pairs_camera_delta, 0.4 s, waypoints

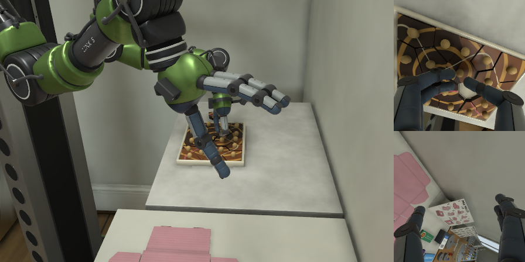R 65 9 552, 71 67 -20, 40 -62 -67, 126, tips 0 -75 146, 12 74 147, -12 74 147. L 83 11 1343, 4 86 50, 12 49 -86, 13, tips 0 15 129, 12 -15 131, -12 -15 131. Base. Camera 687, -4 -88 -47

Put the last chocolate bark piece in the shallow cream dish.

R: index index_x=+0 index_y=+0 index_z=+0 middle middle_x=+0 middle_y=+0 middle_z=+0 | L: position x=-8 y=-82 z=+131 rotation rx=-0.2 ry=-6.6 rz=-3.4 grip=+8 thumb thumb_x=+0 thumb_y=+4 thumb_z=+1 index index_x=+0 index_y=-4 index_z=+0 middle middle_x=+0 middle_y=-3 middle_z=+0 | base forward=+0 left=+0 turn_left=+0.0
